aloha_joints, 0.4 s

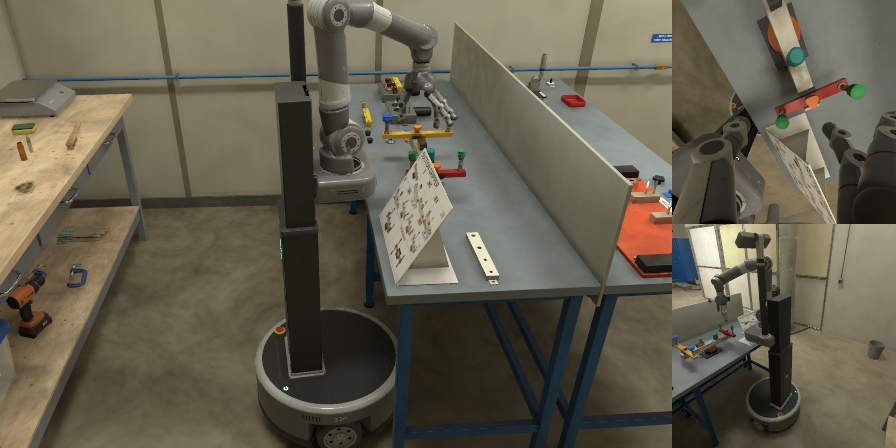R joints -18 -11 9 126 -20 76 37, 361 160 323, 1 0 -100, 85 -53 1, 104, tips 0 -61 185, 30 123 159, 0 66 185, -30 121 159. Torso joints 807. Base. Camera -217 -1758 1078, 12 85 -51, 99 -15 -1
[-0.315, -0.197, 0.156, 2.199, -0.343, 1.331, 0.637, 0.68, 0.000, -0.061, 0.185, 0.030, 0.123, 0.159, 0.000, 0.066, 0.185, -0.030, 0.121, 0.159, 0.807, 0.000, 0.000, 0.000]

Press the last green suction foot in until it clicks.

[-0.326, -0.166, 0.177, 2.072, -0.390, 1.457, 0.625, 1.00, 0.000, -0.093, 0.176, 0.030, 0.125, 0.156, 0.000, 0.091, 0.178, -0.030, 0.125, 0.157, 0.807, 0.000, 0.000, 0.001]
